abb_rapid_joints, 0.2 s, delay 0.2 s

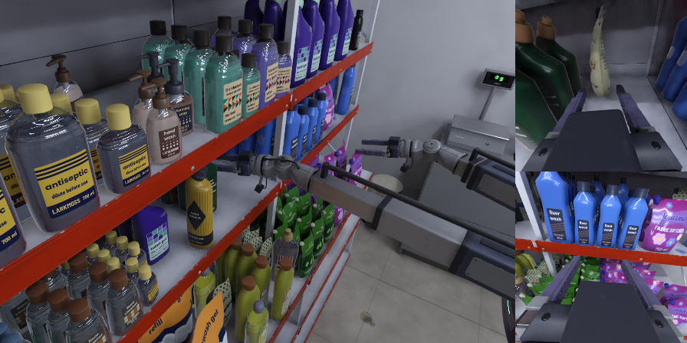R joints 24 5 15 60 -30 -64, 664 -335 86, 97 3 -24, 3 -100 0, 80. L joints -8 174 180 -65 -22 66, 1026 109 106, 97 20 -16, 21 -98 0, 58. Torso joints 791. Camera 435 888 701, 40 -74 -54, -86 -51 6
T_ROB_R: MoveAbsJ [24.2,5.0,14.7,60.4,-29.5,-63.6], vmax, fine, tool0;
T_ROB_R: g_MoveTo 79.6;
T_ROB_L: MoveAbsJ [-8.3,173.7,179.9,-64.7,-22.1,66.2], vmax, fine, tool0;
T_ROB_L: g_MoveTo 58.0;
Set_torso [791.2];

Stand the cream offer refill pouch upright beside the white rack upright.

T_ROB_L: MoveAbsJ [-7.5,193.5,199.5,-64.8,-22.0,66.3], vmax, fine, tool0;
